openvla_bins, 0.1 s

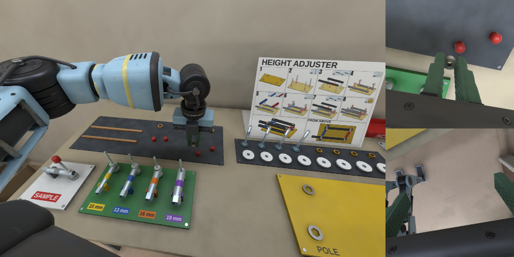R 533 149 51, 0 73 68, 95 21 -23, 110. L 3 45 494, 0 73 68, 99 9 -9, 15. Base. Head 18 43. Camera 1242, 0 -74 -68

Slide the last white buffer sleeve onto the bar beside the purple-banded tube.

128 128 128 128 128 128 255 123 130 112 128 128 128 1 128 128 128 128 128
